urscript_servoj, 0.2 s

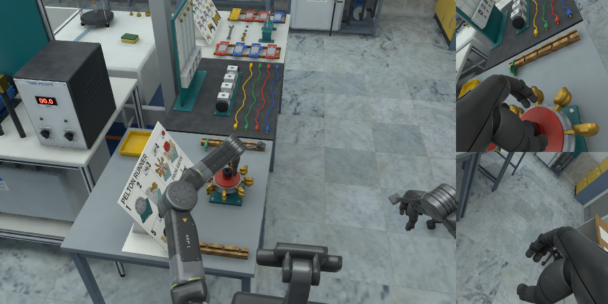R joints 139 71 -97 115 90 -87 43, 439 -323 255, 0 0 -100, 100 0 0, 43, tips 15 18 125, 23 75 126, 7 76 126, -10 40 66, -21 39 59. L joints 117 24 -119 56 87 -60 55, 718 240 123, 0 0 -100, -94 -34 0, 51, tips 14 -14 124, 24 -81 125, 7 -80 126, -9 -40 66, -22 -39 59. Torso joints 216. Base. Camera -400 53 1210, 74 13 -66, 16 -99 -2
servoj([2.4224, 1.2461, -1.6963, 1.9993, 1.5741, -1.5213, 0.7542]) # right
rq_move(142) # right
set_thumb([0.015, 0.018, 0.125]) # right
set_index([0.023, 0.075, 0.126]) # right
set_middle([0.007, 0.076, 0.126]) # right
set_ring([-0.010, 0.040, 0.066]) # right
set_little([-0.021, 0.039, 0.059]) # right
servoj([2.0456, 0.4134, -2.0781, 0.9791, 1.5222, -1.0520, 0.9684]) # left
rq_move(119) # left
set_thumb([0.014, -0.014, 0.124]) # left
set_index([0.024, -0.081, 0.125]) # left
set_middle([0.007, -0.080, 0.126]) # left
set_ring([-0.009, -0.040, 0.066]) # left
set_little([-0.022, -0.039, 0.059]) # left
set_torso([0.216])
set_base([0.000, 0.000, 0.0000])

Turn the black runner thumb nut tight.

servoj([2.4273, 1.2455, -1.6934, 2.0052, 1.5764, -1.5264, 0.7600]) # right
rq_move(140) # right
servoj([2.0450, 0.4635, -2.0686, 0.9874, 1.5155, -1.0422, 0.9312]) # left
rq_move(116) # left
set_thumb([0.015, -0.014, 0.124]) # left
set_middle([0.007, -0.081, 0.126]) # left
set_ring([-0.010, -0.040, 0.065]) # left
set_base([0.000, 0.000, 0.0002])
